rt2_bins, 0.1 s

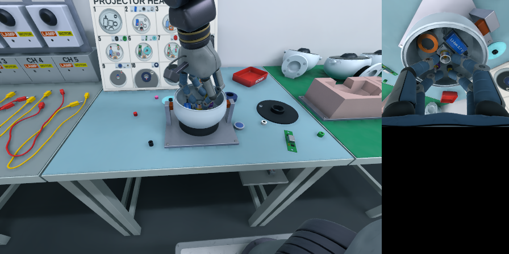R 672 127 847, 19 -18 -97, 70 72 0, 21, tips 19 -18 147, 18 19 147, -18 13 146, -18 -12 145. Base. Head -4 43. Camera 317 184 1071, 73 -5 -68, -7 -100 0

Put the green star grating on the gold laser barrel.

0 128 128 130 128 128 128 204 128 128 128 128 126 128 128 130 129 128 125 129 128 128 128 128 128
